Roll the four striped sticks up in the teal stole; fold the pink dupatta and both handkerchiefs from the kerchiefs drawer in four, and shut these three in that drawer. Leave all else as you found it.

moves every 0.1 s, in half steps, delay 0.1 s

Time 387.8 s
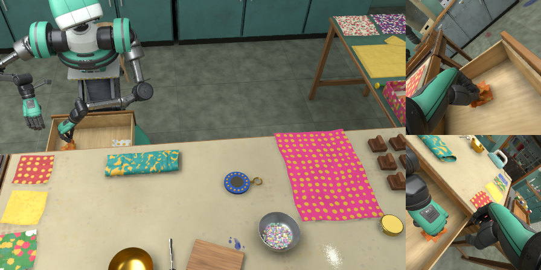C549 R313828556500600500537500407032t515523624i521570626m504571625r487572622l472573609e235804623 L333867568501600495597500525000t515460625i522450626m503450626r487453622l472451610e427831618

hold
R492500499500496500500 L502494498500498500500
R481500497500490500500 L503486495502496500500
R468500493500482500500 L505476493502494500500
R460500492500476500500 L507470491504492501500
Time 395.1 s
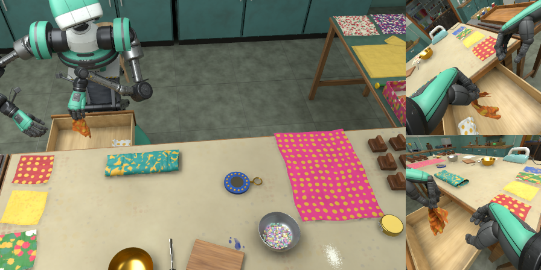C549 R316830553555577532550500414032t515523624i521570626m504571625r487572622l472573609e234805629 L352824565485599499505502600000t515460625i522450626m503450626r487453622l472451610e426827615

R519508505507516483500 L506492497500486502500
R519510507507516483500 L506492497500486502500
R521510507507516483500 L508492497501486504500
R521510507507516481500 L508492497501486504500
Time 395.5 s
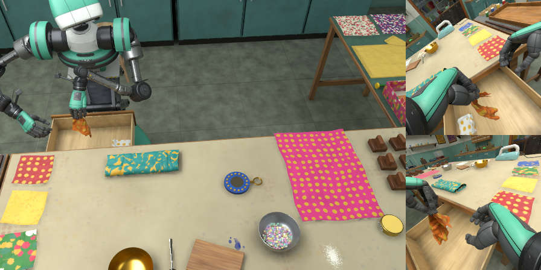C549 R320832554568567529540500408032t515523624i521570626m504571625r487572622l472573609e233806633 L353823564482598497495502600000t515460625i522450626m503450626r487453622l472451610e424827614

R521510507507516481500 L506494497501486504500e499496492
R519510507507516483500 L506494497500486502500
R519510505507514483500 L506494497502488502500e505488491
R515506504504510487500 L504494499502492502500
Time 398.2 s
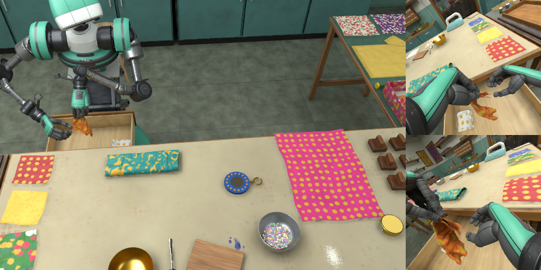C549 R343841557585550517520500402022t515528625i521565625m504566625r488567622l472569609e239818634 L355821563479598496481500598000t515460625i522450626m503450626r487453622l472451610e426824612

R519502503
R515502504
hold
hold
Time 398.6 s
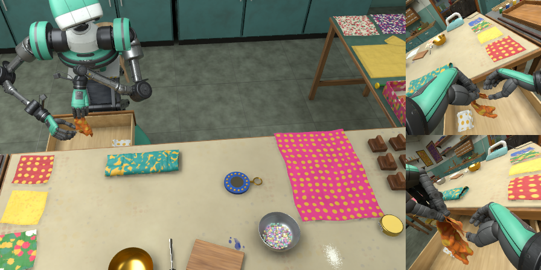C549 R347841558585550517519500402023t515528625i521565625m504566625r488567622l472569609e241821633 L355821563479598496481500598000t515460625i522450626m503450626r487453622l472451610e426824612

hold
hold
hold
hold
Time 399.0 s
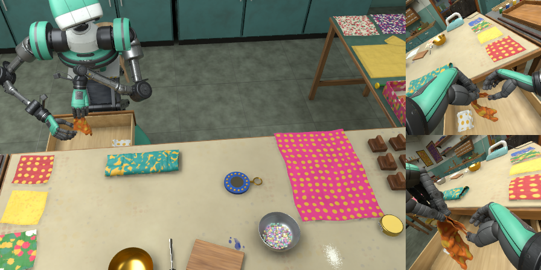C549 R348841558585550517519500402023t515528625i521565625m504566625r488567622l472569609e241821633 L355821563479598496481500598000t515460625i522450626m503450626r487453622l472451610e426824612

hold
hold
hold
hold
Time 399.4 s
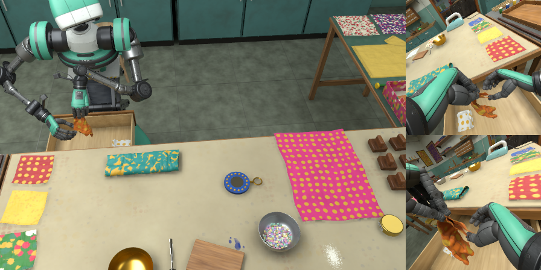C549 R348842558585550517519500402023t515528625i521565625m504566625r488567622l472569609e241821633 L355821563479598496481500598000t515460625i522450626m503450626r487453622l472451610e426824612

hold
hold
hold
hold
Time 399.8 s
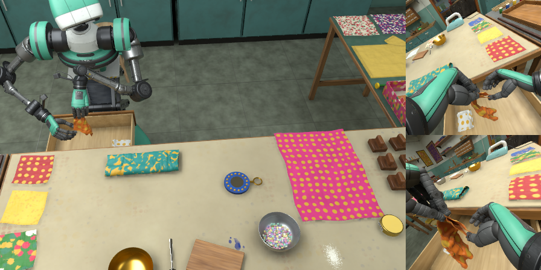C549 R348842558585550517519500402023t515528625i521565625m504566625r488567622l472569609e241821633 L355821563479598496481500598000t515460625i522450626m503450626r487453622l472451610e426824612

hold
hold
Rt500505500i500496500m500496500r500496500l500496500
Rt500506500i500495500m500495500r500495500l500495500
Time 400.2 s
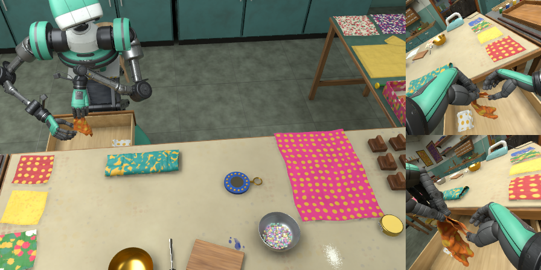C549 R348842558585550517519500402023t515528625i521565625m504566625r488567622l472569609e241821633 L355821563479598496481500598000t515460625i522450626m503450626r487453622l472451610e426824612

Rt500506500i500495500m500495500r500495500l500495500
Rt500506500i500495500m500495500r500495500l500495500
Rt500505500i500495500m500495500r500495500l500495500
Rt500505500i500495500m500495500r500495500l501495500
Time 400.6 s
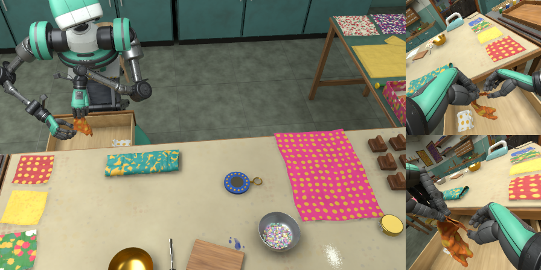C549 R348842558585550517519500402010t515535625i521560625m504560625r487561622l472562609e241821633 L355821563479598496481500598000t515460625i522450626m503450626r487453622l472451610e426824612

Rt500506500i500495500m500495500r500495500l501495500
Rt500506500i500494500m500495500r500495500l500495500
Rt500506500i500494500m500495500r500495500l500495500
Rt500507499i500492498m500494500r500494500l500495500
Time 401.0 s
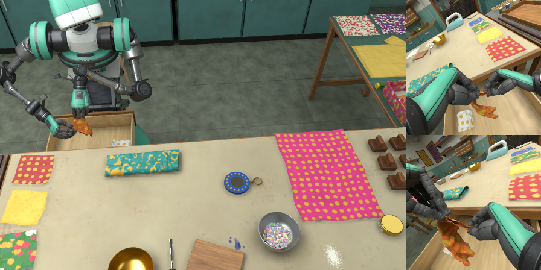C549 R348842558585550517519500402000t515540625i521555626m504554626r487554622l472556609e241821633 L355821563479598496481500598000t515460625i522450626m503450626r487453622l472451610e426824612

Ri500494498m500496499r500494500l500495500
Rt501511496i499492497m500496498
Rt502517495i499490497m501496498
Rt502518494m501496498
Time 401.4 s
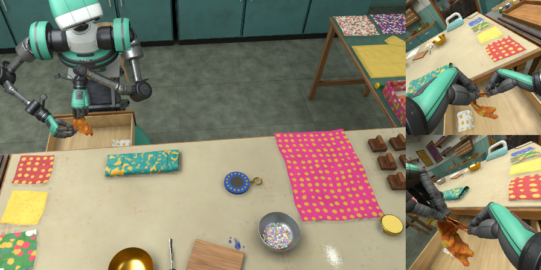C549 R348842558585550517519500402000t514539626i521551626m504550626r487547622l472550609e241821633 L355821563479598496481500598000t515460625i522450626m503450626r487453622l472451610e426824612

hold
R502498500
R504498501t502517495
R505496503
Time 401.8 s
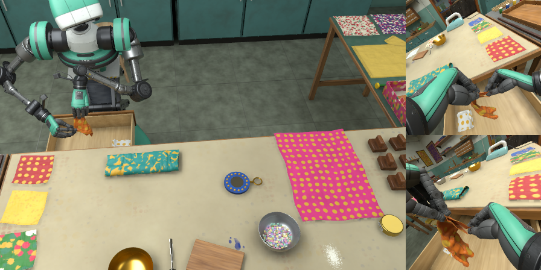C549 R348841558585550517519500402000t514541626i522550626m504550626r487547622l472549609e242821633 L355821563479598496481500598000t515460625i522450626m503450626r487453622l472451610e426824612

R505496505
R505496505
hold
R502498502
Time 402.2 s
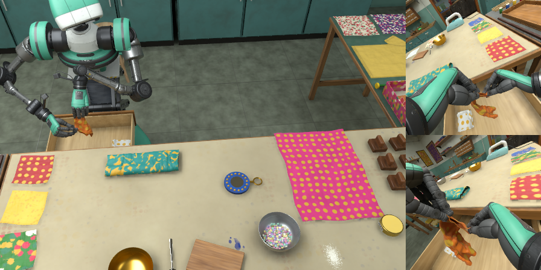C549 R349841559585550517519500402000t514541626i522551626m504550626r487547622l472549609e242822633 L355821563479598496481500598000t515460625i522450626m503450626r487453622l472451610e426824612

hold
hold
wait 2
R497496496
R493492493500500502500
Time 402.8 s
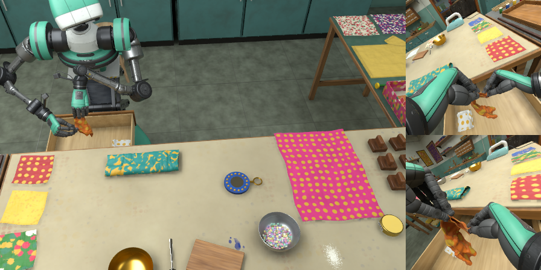C549 R349841559585550517519500402000t514541626i522551626m504550626r487547622l472549609e242822633 L355821563479598496481500598000t515460625i522450626m503450626r487453622l472451610e426824612

R488488490499500504500
R486486488499500506500
R486484486499500506500
R485482484499500506500
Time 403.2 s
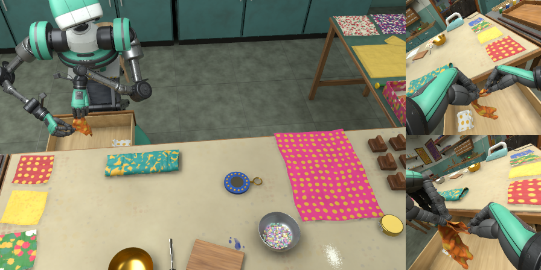C549 R346838557583553516519500402000t514541626i522551626m504550626r487547622l472549609e241820632 L355821563479598496481500598000t515460625i522450626m503450626r487453622l472451610e426824612

R484484486499500506500
R484484486499500504500
R488488490499500504500
R493492493
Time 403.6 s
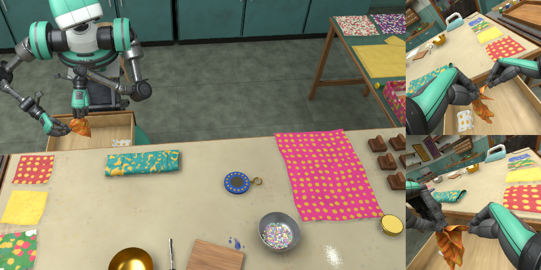C549 R343835553581556516519500402000t514541626i522551626m504550626r487547622l472549609e240818630 L355821563479598496481500598000t515460625i522450626m503450626r487453622l472451610e426824612

hold
R500498498i498490496
hold
R500500500
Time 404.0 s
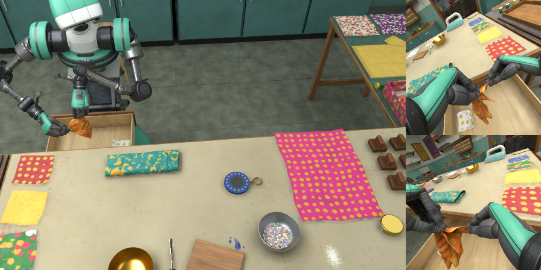C549 R342834553581557516519500402000t514542626i522551626m504550626r487547622l472549609e240817630 L355821563479598496481500598000t515460625i522450626m503450626r487453622l472451610e426824612

hold
hold
hold
hold
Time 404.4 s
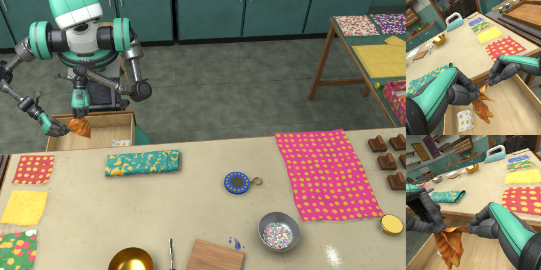C549 R342834553581557516519500402000t513542626i521551626m504550626r487547622l472549609e240817630 L355821563479598496481500598000t515460625i522450626m503450626r487453622l472451610e426824612

hold
hold
hold
hold
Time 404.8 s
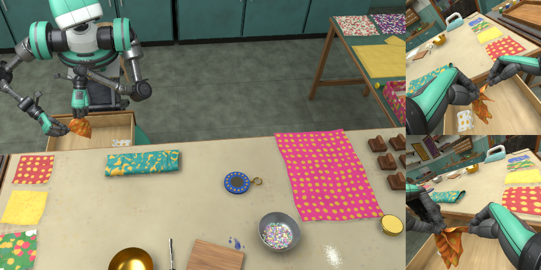C549 R342834553581557516519500402000t513542626i521551626m504550626r487547622l472549609e240817630 L355821563479598496481500598000t515460625i522450626m503450626r487453622l472451610e426824612

hold
hold
hold
Lt501487496i498508497r500499500
Lt500495497i499501499m501497499r499494500l499495500
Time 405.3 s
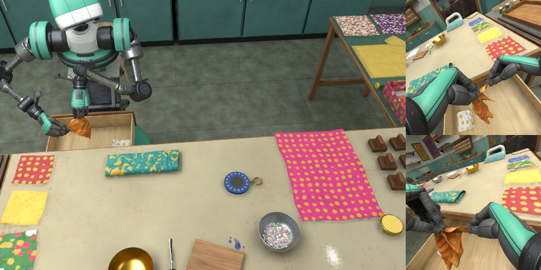C549 R342834553581557516519500402000t513542626i521551626m504550626r487547622l472549609e240817630 L355821563479598496481500598000t515460625i522450626m503450626r487453622l472451610e426824612

Lt500507499i499489501m501488500r499485500l499487501
Lt500514499i499482501m501488499r500483500l500479500
Lt501515500i499483499m500487500r501489500l501485500
Lt500510500i500490499m500491500r501491500l501493499
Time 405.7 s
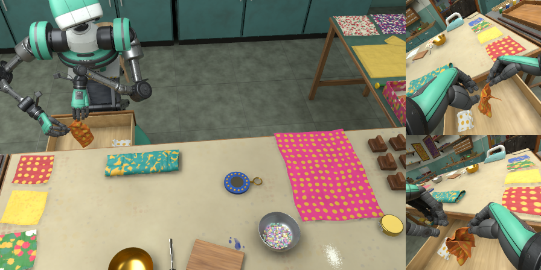C549 R342834553581557516519500402000t513542626i521551626m504550626r487547622l472549609e240817630 L355821563479598496481500598016t515469624i521437627m504439625r487438622l471434610e426824612

Lt500504500i500497499l501497499
hold
hold
hold
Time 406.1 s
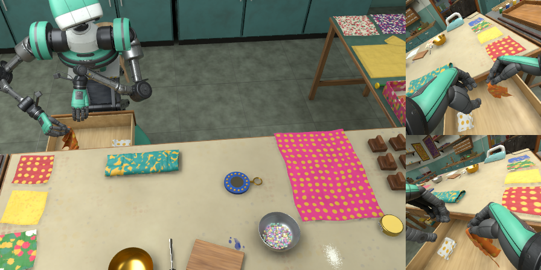C549 R342834553581557516519500402000t513542626i521551626m504550626r487547622l472549609e240817630 L355821563479598496481500598029t515475624i521432625m504431625r488431622l472429609e426824612

hold
Lt500499500
hold
hold
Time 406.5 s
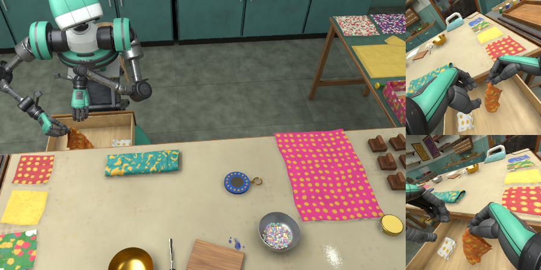C549 R342834553581557516519500402000t513542626i521551626m504550626r487547622l472549609e240817630 L355821563479598496481500598028t515475624i521432625m504431625r488431622l472429609e426824612

L500498500
R498496502498500502500 L504492501498500502500
R497490505499500504500 L512486502499502506500
R495484507499500504500 L521478503498504511500
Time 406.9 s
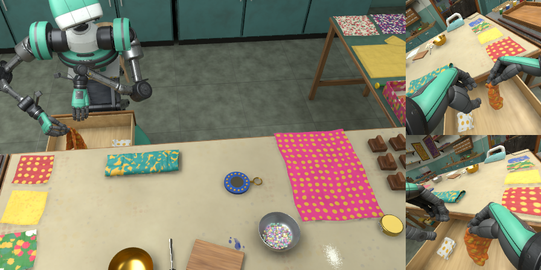C549 R342834553580558516519500402000t513542626i521551626m504550626r487547622l472549609e240817630 L355820563478597495481500598028t515474624i521432625m504431625r488431622l472429609e426824612

R495482509499500504500 L529476504496504515500
R496480511499500506500 L537486506497506521500
R496476511499500506500 L543494505498508523500
R495476509499500506500 L547500505498508525500
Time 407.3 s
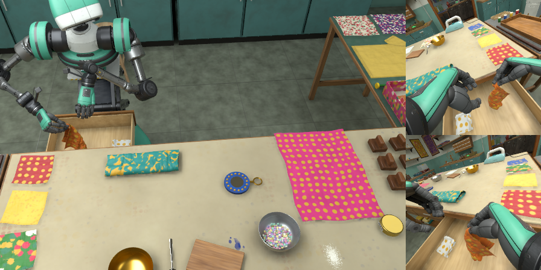C549 R341830555578561515519500402000t513542626i521551626m504550626r487547622l472549609e238814630 L362816564465594495485500599028t515474624i521432625m504431625r488431622l472429609e432827617

R495476509499500506500 L548502507498508525500
R497476509499500506500 L548502507496508523500
R499476508499500506500 L545502505496510523500
R499476508499498506500 L541504504498510525500
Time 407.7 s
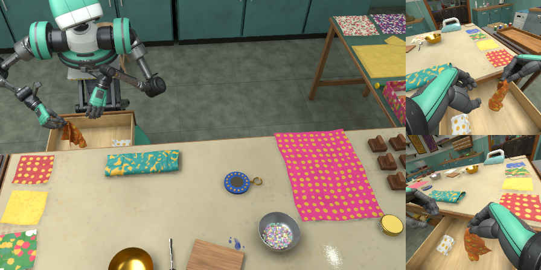C549 R340825557575565514519500402000t513542626i521551626m504550626r487547622l472549609e236811629 L371816565449586495491500600028t515474624i521432625m504431625r488431622l472429609e442832630

R499476506499498506500 L539506504500508524500
R501474506499500506500 L539514504500508524500
R501476506499500506500 L537522504500508524500
R501476506499500504500 L533528503500506524500
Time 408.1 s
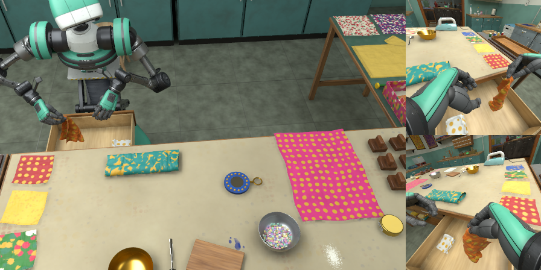C549 R340820558571569514519500402000t513542626i521551626m504550626r487547622l472549609e236809627 L379818566434575499499500600028t515474624i521432625m504431625r488431622l472429609e447836644

R501478506499500504500 L529528502499506520500
R499484504 L521524503501504516500
R498490502500500502500 L514516502500502510500
R500494500 L506508501
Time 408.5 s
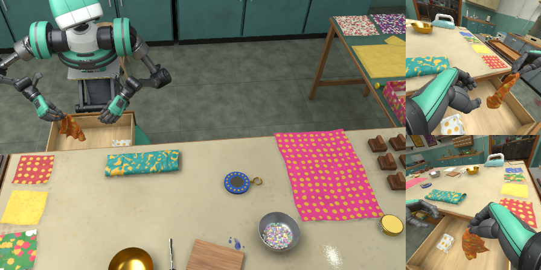C549 R340816559570571514519500402000t513542626i521551626m504550626r487547622l472549609e236808626 L385823566424565502502500600028t515474624i521432625m504431625r488431622l472429609e447839656

L500502500500500502500
hold
L500500500
hold
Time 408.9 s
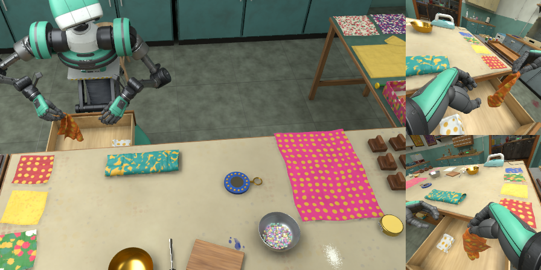C549 R340816559569571514519500402000t513542626i521551626m504550626r487547622l472549609e236808625 L385823566423564502502500600028t515474624i521432625m504431625r488431622l472429609e447839658

hold
hold
hold
hold
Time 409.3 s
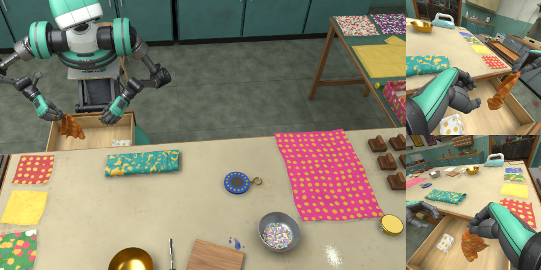C549 R340816559569571514519500402000t513542626i521551626m504550626r487547622l472549609e236808625 L385823566423564502502500600028t515474624i521432625m504431625r488431622l472429609e447839658

hold
hold
hold
hold
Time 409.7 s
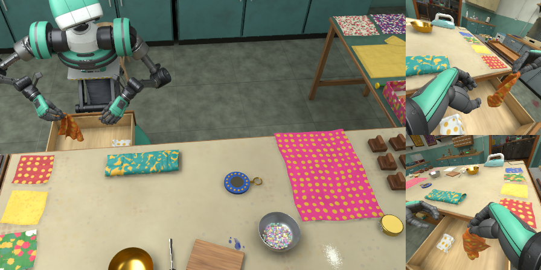C549 R340816559569571514519500402000t513542626i521551626m504550626r487547622l472549609e236808625 L385823566423564502502500600028t515474624i521432625m504431625r488431622l472429609e447839658

hold
hold
hold
hold
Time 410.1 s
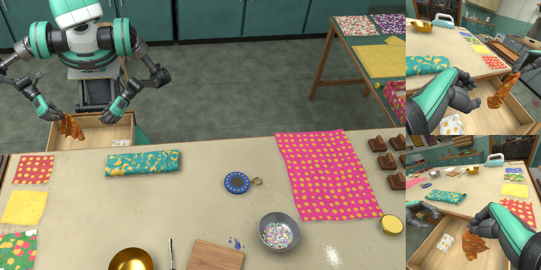C549 R340816559569571514519500402000t513542626i521551626m504550626r487547622l472549609e236808625 L385823566423564502502500600028t515474624i521432625m504431625r488431622l472429609e447839658

hold
hold
hold
hold
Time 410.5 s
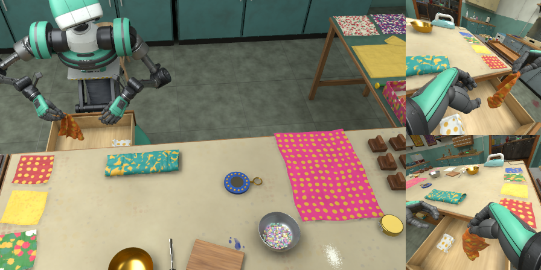C549 R340816559569571514519500402000t513542626i521551626m504550626r487547622l472549609e236808625 L385823566423564502502500600028t515474624i521432625m504431625r488431622l472429609e447839658

hold
hold
hold
hold
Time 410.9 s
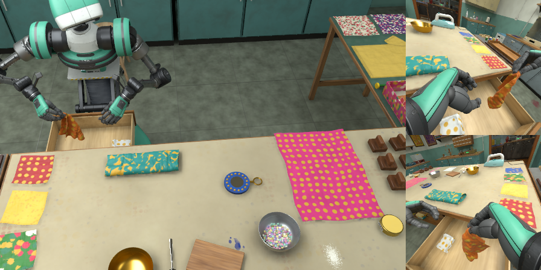C549 R340816559569571514519500402000t513542626i521551626m504550626r487547622l472549609e236808625 L385823566423564502502500600028t515474624i521432625m504431625r488431622l472429609e447839658

hold
hold
hold
hold
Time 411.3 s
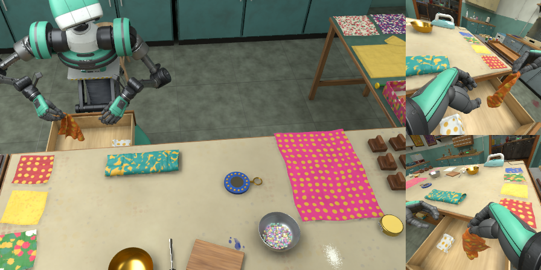C549 R340816559569571514519500402000t513542626i521551626m504550626r487547622l472549609e236808625 L385823566423564502502500600028t515474624i521432625m504431625r488431622l472429609e447839658

hold
hold
hold
hold
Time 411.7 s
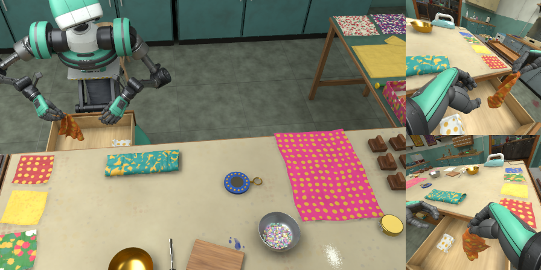C549 R340816559569571514519500402000t513542626i521551626m504550626r487547622l472549609e236808625 L385823566423564502502500600028t515474624i521432625m504431625r488431622l472429609e447839658

hold
hold
hold
hold
